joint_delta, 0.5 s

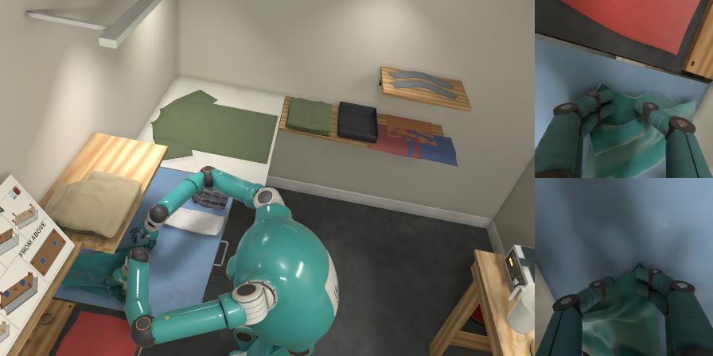R joints 90 53 -64 104 57 -87 -99, 582 -142 826, 39 -7 -92, -90 18 -40, 26, tips 0 -22 146, 12 22 147, -12 22 147. L joints 94 49 -68 101 -123 86 84, 586 112 826, 40 7 -91, 89 18 41, 26, tips 0 22 146, 12 -21 146, -12 -21 146. Torso joints 403. Base. Camera 68 1099 2351, 2 -77 -64, -98 -14 13

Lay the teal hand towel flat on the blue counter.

R471552512591512468567503t500500500i500502501m500504501 L485512506579503551587504t500500500i500496501m500496502
